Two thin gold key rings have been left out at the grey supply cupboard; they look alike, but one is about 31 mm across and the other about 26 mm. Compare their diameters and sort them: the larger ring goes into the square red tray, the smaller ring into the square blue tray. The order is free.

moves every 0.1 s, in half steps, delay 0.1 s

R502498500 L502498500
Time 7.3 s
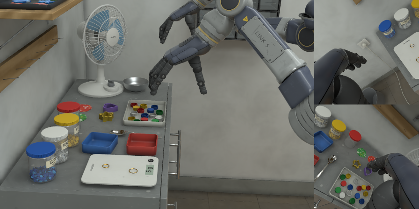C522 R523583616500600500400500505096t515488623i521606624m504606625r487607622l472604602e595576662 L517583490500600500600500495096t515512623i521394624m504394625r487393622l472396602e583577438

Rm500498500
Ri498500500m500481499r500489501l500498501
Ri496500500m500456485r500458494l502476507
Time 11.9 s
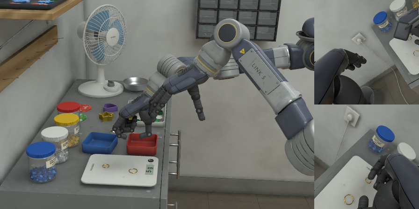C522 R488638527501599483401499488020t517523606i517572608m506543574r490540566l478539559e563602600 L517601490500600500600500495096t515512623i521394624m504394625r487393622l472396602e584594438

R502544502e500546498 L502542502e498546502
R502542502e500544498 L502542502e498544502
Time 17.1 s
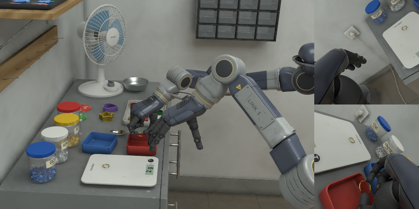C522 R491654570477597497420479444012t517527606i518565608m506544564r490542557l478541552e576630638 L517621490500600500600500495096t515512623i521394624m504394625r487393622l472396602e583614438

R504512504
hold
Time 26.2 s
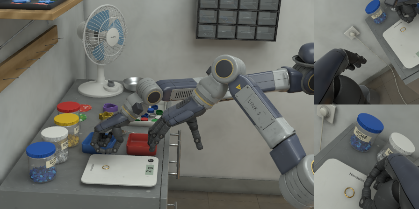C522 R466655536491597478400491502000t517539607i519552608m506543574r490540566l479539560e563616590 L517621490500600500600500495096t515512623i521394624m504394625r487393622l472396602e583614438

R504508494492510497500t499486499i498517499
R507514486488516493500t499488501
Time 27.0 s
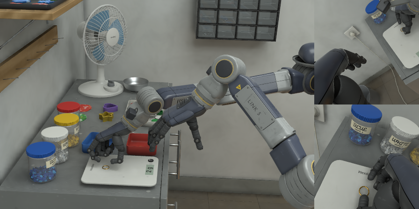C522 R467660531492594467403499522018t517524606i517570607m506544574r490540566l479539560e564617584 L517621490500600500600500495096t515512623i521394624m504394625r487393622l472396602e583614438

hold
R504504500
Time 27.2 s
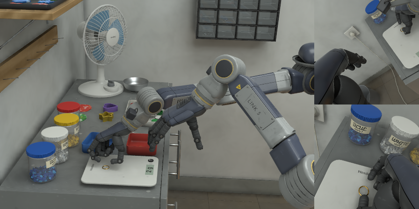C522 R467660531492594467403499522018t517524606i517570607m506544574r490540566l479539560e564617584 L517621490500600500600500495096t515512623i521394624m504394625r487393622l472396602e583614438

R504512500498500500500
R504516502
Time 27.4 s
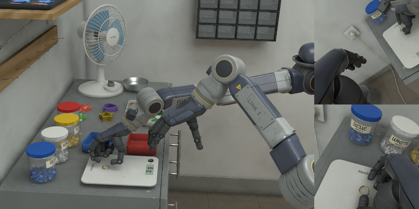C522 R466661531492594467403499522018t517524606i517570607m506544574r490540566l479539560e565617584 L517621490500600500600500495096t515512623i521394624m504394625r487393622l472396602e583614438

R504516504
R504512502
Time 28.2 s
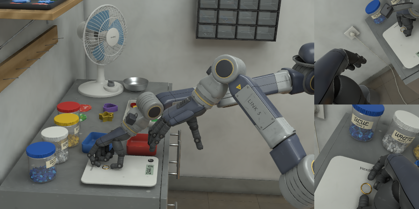C522 R466664531492594466403500522017t517524606i517570607m506544574r490540566l479539560e565619583 L517621490500600500600500495096t515512623i521394624m504394625r487393622l472396602e583614438

Rt500505500
Ri500495500
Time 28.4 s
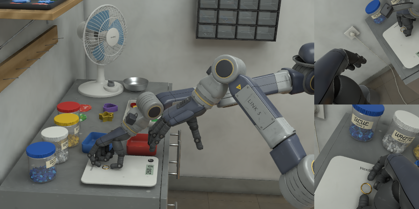C522 R466664531492594466403500522015t517526606i517568607m506544574r490540566l479539560e565619583 L517621490500600500600500495096t515512623i521394624m504394625r487393622l472396602e583614438

Ri500495500
Ri500495500
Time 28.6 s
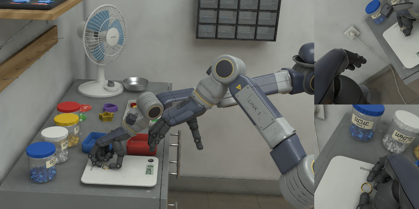C522 R466664531492594466403500522011t517528606i517565608m506544574r490540566l479539560e565619583 L517621490500600500600500495096t515512623i521394624m504394625r487393622l472396602e583614438

Rt500502500i500495500
Rt500503500i501495500
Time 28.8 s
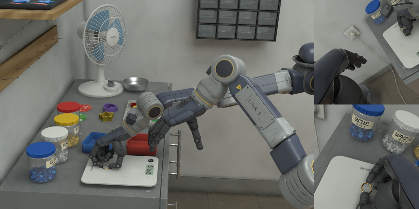C522 R466664531492594466403500522009t517529606i518562608m506544574r490540566l479539560e565619583 L517621490500600500600500495096t515512623i521394624m504394625r487393622l472396602e583614438

Rt500499500i500499499
Rt500502499i501497498m500500498r500500498l500500498
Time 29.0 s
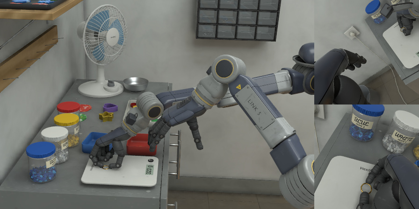C522 R466664531492594466403500522008t518529607i518561608m506544574r490540566l479539560e565619583 L517621490500600500600500495096t515512623i521394624m504394625r487393622l472396602e583614438

Rt500503499m500500497r500500497l500500497
Rt500504499i501496499m500500497r500500497
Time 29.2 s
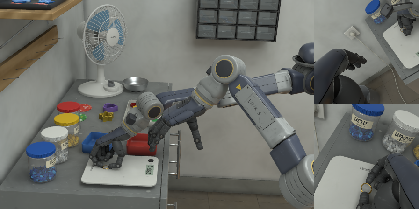C522 R466664531492594466403500522008t518529606i518561608m506544573r490540565l479539559e565619583 L517621490500600500600500495096t515512623i521394624m504394625r487393622l472396602e583614438

Rm500500497r500500497l501500497
Ri500495498m500500497r500500497
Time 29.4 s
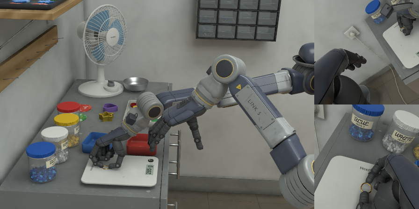C522 R466664531492594466403500522008t518530607i518562608m506544571r490540563l479539557e565619583 L517620490500600500600500495096t515512623i521394624m504394625r487393622l472396602e583614438

R504500502m500500497r500500497l501501498
hold
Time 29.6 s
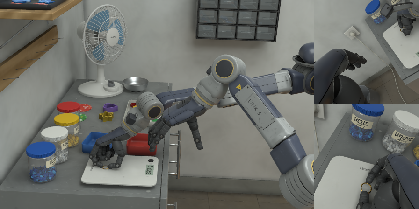C522 R466664531492594466403500522008t518530607i518562608m506544569r490540561l479539555e565619583 L517621490500600500600500495096t515512623i521394624m504394625r487393622l472396602e583614438

R504498502m500500497r500501498l500501498
R506494504
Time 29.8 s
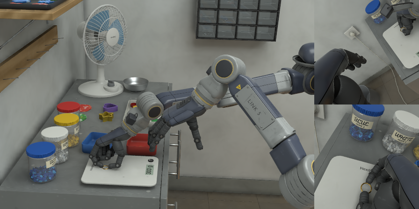C522 R466664531492594466403500522008t518530607i518562608m506544568r490540560l479540554e565619583 L517621490500600500600500495096t515512623i521394624m504394625r487393622l472396602e583614438

R510486505502498500500t499502498i501496498m500501498r500501498
R506472502510490505500t499501499r500501499
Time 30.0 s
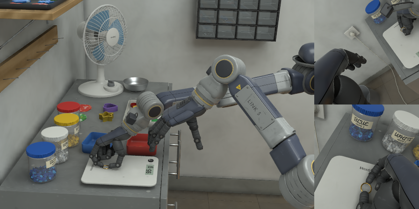C522 R467664531492594467402500522008t518530607i518562608m506544566r490541559l479540553e565619584 L517621490500600500600500495096t515512623i521394624m504394625r487393622l472396602e583614438

R502460502519482511500m500500501r500501501l500500501
R499452512523478512500
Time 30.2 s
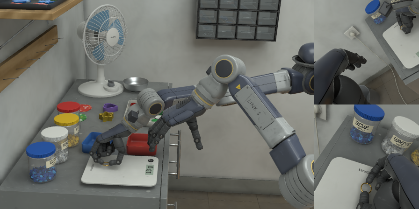C522 R467660531491595471402496517008t518530607i518562608m506544565r490541558l479540553e564618585 L517621490500600500600500495096t515512623i521394624m504394625r487393622l472396602e583614438

R494450528525476512500i500497499m500500502
R489464547523476512500
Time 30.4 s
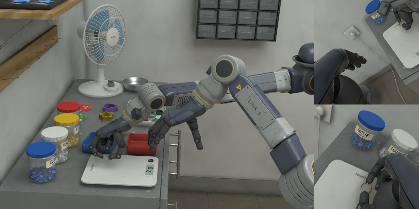C522 R466655533489597480401491508008t518530607i518562608m506544566r490542559l479540554e564616585 L517621490500600500600500495096t515512623i521394624m504394625r487393622l472396602e583614438

R483482565523478512500
R481494571523478512500
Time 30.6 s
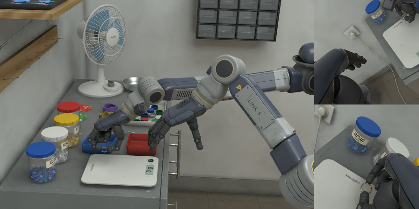C522 R464652539486598488401486498008t518530607i518562608m506544567r490542560l479540554e563615589 L517621490500600500600500495096t515512623i521394624m504394625r487393622l472396602e583614438

R481498569523476512500
R481500571523476512500
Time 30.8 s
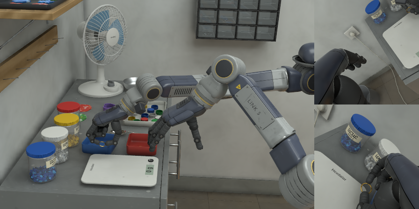C522 R462652547483598496402482487008t518530607i518562608m506544567r490542560l479540554e563616594 L517621490500600500600500495096t515512623i521394624m504394625r487393622l472396602e583614438

R483500571523478512500
R483500569523478512500
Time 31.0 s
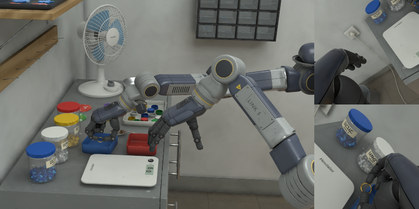C522 R459652555479598503405480477008t518530607i518562608m506544567r490542560l479540554e563617598 L517621490500600500600500495096t515512623i521394624m504394625r487393622l472396602e583614438

R485502565523476512500e500502534
R488508555523476512500
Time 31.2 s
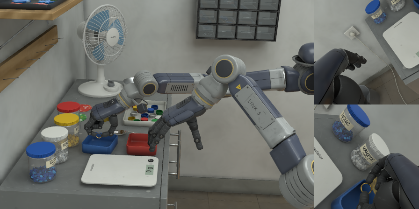C522 R457652563474596510408478467008t518530607i518562608m506544567r490542560l479540554e563618603 L517621490500600500600500495096t515512623i521394624m504394625r487393622l472396602e583614438

R491514543523478512500
R496518526519482509500
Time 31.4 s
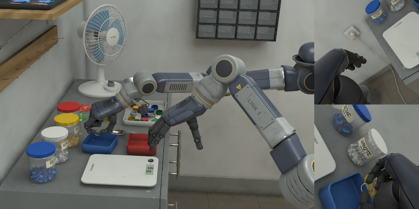C522 R455653569469594516413478456008t518530607i518562608m506544567r490542560l479540554e563619607 L517621490500600500600500495096t515512623i521394624m504394625r487393622l472396602e583614438

R501516512514488505500
R504510504506494502500
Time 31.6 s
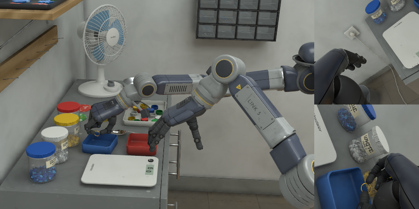C522 R454655571465591520416479449008t518530607i518562608m506544567r490542560l479540554e564620609 L517621490500600500600500495096t515512623i521394624m504394625r487393622l472396602e584614438

hold
hold
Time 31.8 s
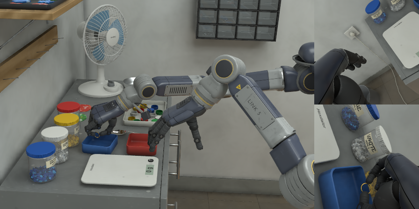C522 R454656572464591521417479448008t518530607i518562608m506544567r490542560l479540554e564621609 L517621490500600500600500495096t515512623i521394624m504394625r487393622l472396602e584614438

hold
R502510502
R502524502
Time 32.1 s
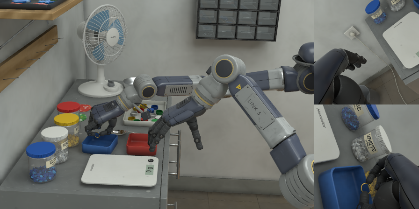C522 R454656572464591521417479448008t518530607i518562608m506544567r490542560l479540554e564621609 L517621490500600500600500495096t515512623i521394624m504394625r487393622l472396602e583614438

R502532502
R504532500
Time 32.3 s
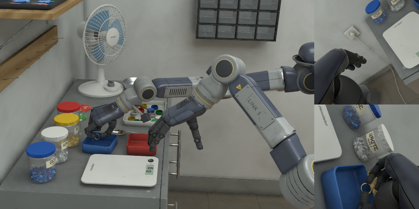C522 R454659572464591521417479448008t518530607i518562608m506544567r490542560l479540554e564622609 L517621490500600500600500495096t515512623i521394624m504394625r487393622l472396602e583614438

R504524500
R504516500
